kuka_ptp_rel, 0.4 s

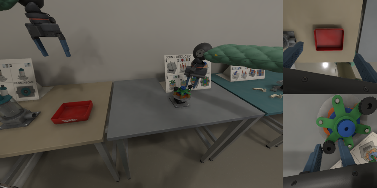R joints 109 47 -101 108 -77 88 -104, 737 -200 134, 0 0 -100, 28 96 0, 35. L joints 2 115 19 112 121 -98 35, 555 523 342, 0 1 -100, 11 -99 -1, 110. Torso joints 556. Base. Camera 146 18 451, 80 15 -58, 19 -98 0

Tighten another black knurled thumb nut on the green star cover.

R: PTP_REL {A1 -1.90, A2 0.26, A3 2.48, A4 0.07, A5 -0.89, A6 1.37, A7 -35.45}
